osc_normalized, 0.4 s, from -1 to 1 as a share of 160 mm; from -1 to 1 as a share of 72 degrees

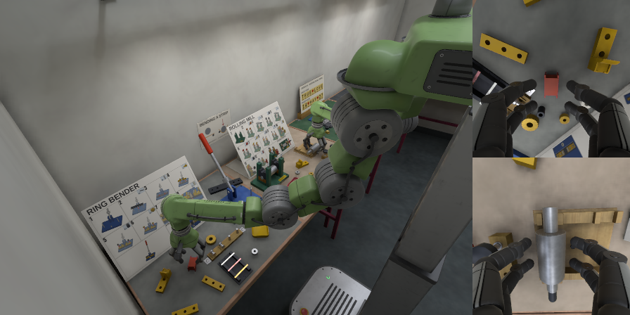R 494 -436 29, 0 0 -100, 100 -1 -1, 56, tips 19 -36 146, 18 36 146, -18 36 147, -18 -36 147. L 446 503 66, 0 0 -100, 76 65 0, 43, tips 18 29 147, 18 -29 147, -18 -29 147, -18 29 146. Base. Camera -61 698 841, 61 -55 -58, -71 -71 -7

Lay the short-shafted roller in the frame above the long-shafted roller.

[0.000, 0.000, 0.000, 0.000, 0.000, 0.000, 0.54, 0.000, 0.096, 0.000, 0.000, -0.089, 0.001, 0.000, -0.089, 0.001, 0.000, 0.094, 0.000, 0.000, 0.000, 0.000, 0.000, 0.000, 0.000, 0.31, 0.000, 0.000, 0.000, 0.000, 0.000, 0.000, 0.000, 0.000, 0.000, 0.000, 0.000, 0.000, 0.000, 0.000, 0.000]
